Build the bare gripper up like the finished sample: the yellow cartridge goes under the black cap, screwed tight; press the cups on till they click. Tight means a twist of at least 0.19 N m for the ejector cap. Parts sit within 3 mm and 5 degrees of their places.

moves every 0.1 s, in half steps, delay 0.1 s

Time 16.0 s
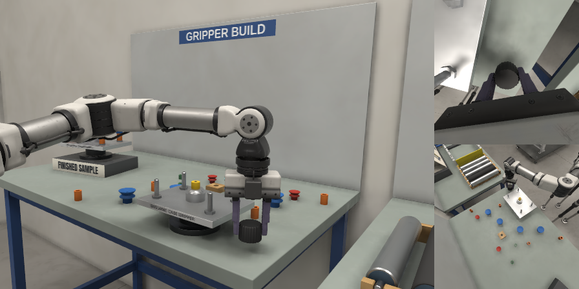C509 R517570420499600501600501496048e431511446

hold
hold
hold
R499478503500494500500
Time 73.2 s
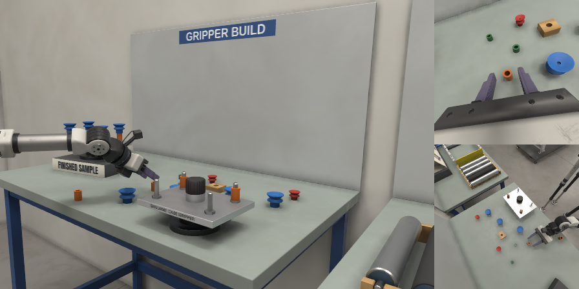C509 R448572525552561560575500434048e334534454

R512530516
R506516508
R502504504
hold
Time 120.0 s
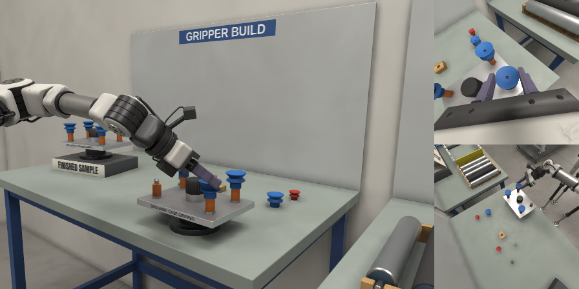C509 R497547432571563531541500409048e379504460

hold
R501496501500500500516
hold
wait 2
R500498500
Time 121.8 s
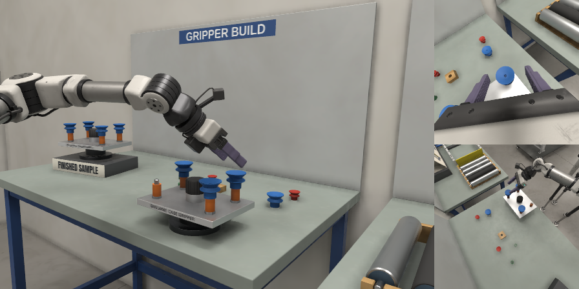C509 R513540453566567534546500411076e389502459

R572532590497490506500
R569538590497490503500
R565546589497492503500
R561554588497492503500
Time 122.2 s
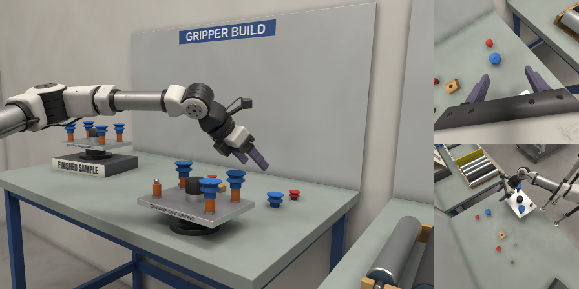C509 R527547471561570536551500414076e402509457

R553562584499492504500
R543566577500492503500
R531558561
R520542543500498500500
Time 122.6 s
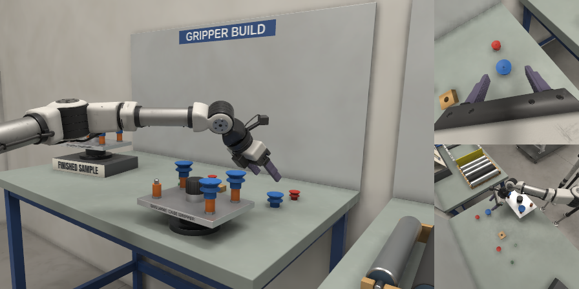C509 R537559486557572538555500417076e413517454

R511522521
R505508507
hold
R499500501
hold
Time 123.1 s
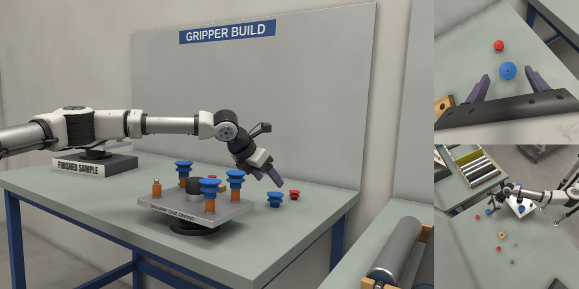C509 R538562488557572538555500417076e415519454

hold
R509514505
R516528509
R525542514
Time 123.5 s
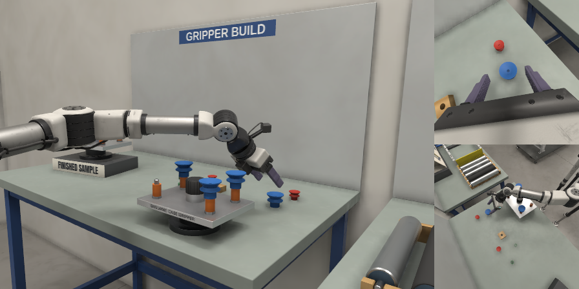C509 R539564489557572538555500417076e417521453

R525546517500498500500
R522542515
R516530509
R507514507
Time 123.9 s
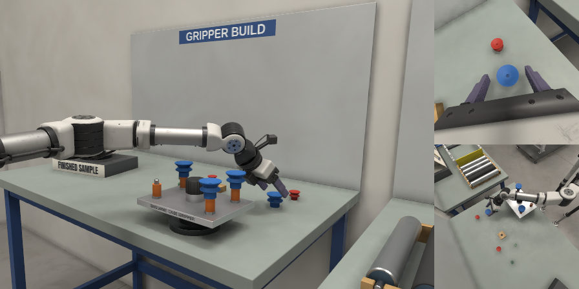C509 R544572492557572539556500417076e422526450

R503504503
hold
R500500500500500500460
R500500500500500500460
R500500500500500500460
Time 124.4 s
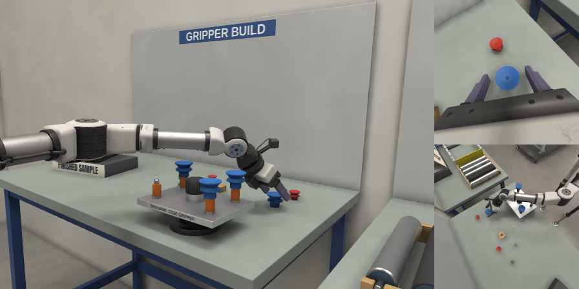C509 R544573493557572539556500417076e423527450

R500500500500500500460
R500500500500500500460
R500500500500500500490
R500498500500500500490
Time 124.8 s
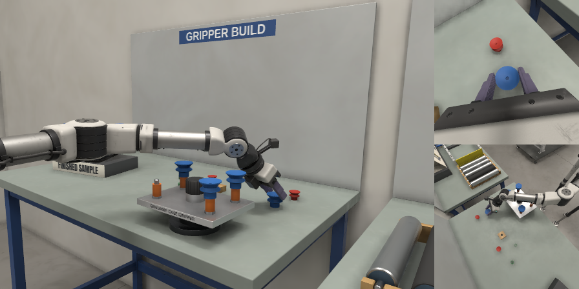C509 R544573493557572539556500417048e423527450

R500488500500500500490
R500474500
R500460500
R500454500
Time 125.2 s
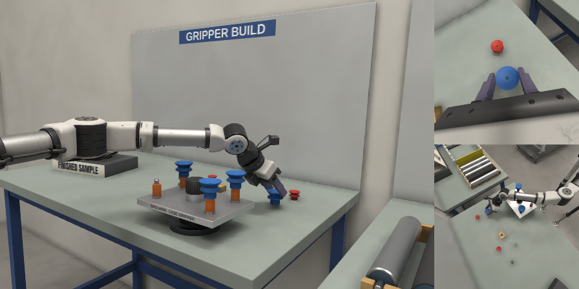C509 R544569493557572539556500417048e423524450

R500460500
R500472500
R500486500
hold
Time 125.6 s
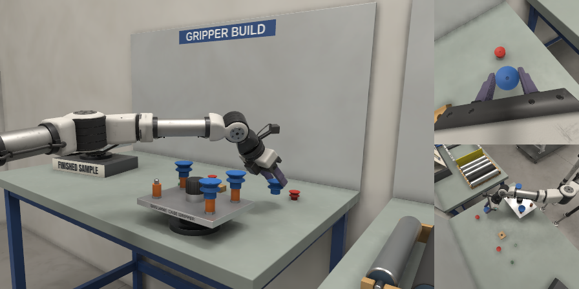C509 R544562493557572539556500417048e423522450

hold
hold
R496484499
R487466494500498500500
R465450482500494500500
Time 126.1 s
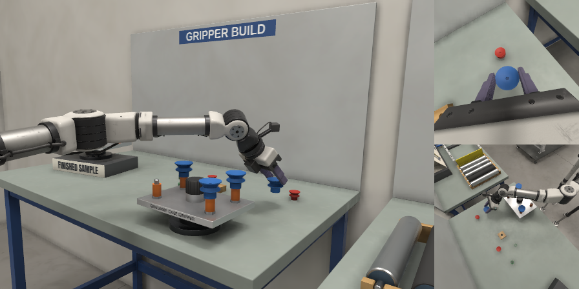C509 R543559492557572539557500418048e422520450

R442448469500490500500
R420452460500486500500
R412460454499484501500e420442522
R406466452499482501500e423444516
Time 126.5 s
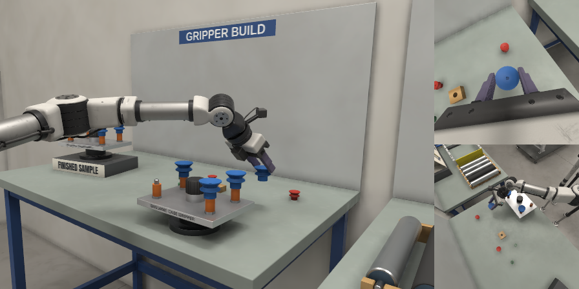C509 R529550485554572544564500423048e408510455

R404470451499480501500
R402474451499480501500
R402474453499480501500
R402478453499480501500e432478506
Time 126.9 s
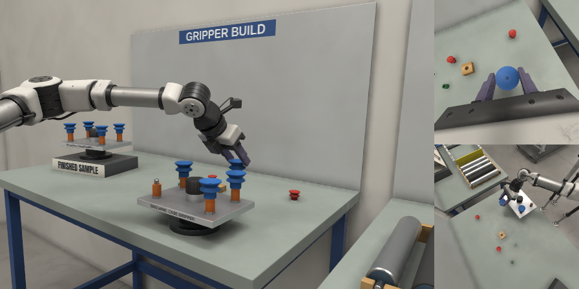C509 R510544475547572551573500432048e393501457

R402478453499480501500e435496509
R397482455500480500500e435496506
R398482458500482500500e435488500
R399488462499484501500e435510506
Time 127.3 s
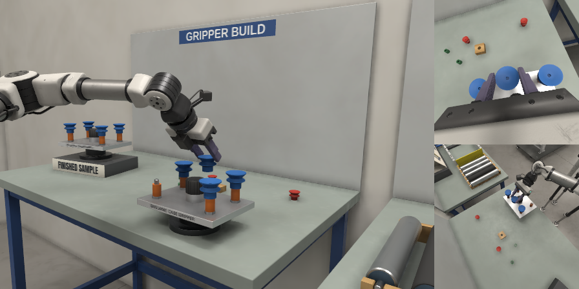C509 R489540466541572557581500442048e379499458

R404494469499486501500e441518506
R424500479499490501500e449512502
R447502487501494501500
R471502493499496501500
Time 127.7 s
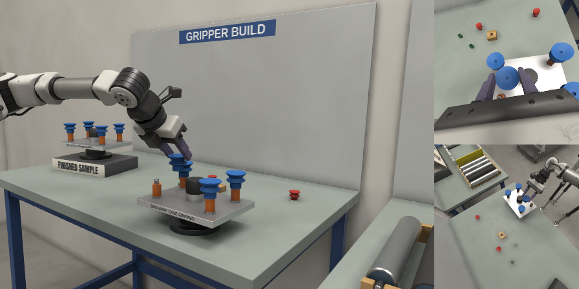C509 R474539461536572559585500448048e368501459

hold
hold
hold
hold
R484504496
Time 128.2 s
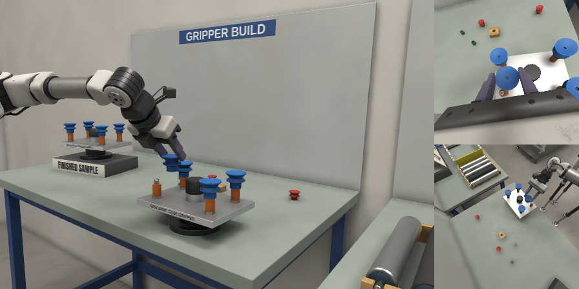C509 R472539461535572559586500449048e368501459

R469506493
R457506491
R458506489
R470512491
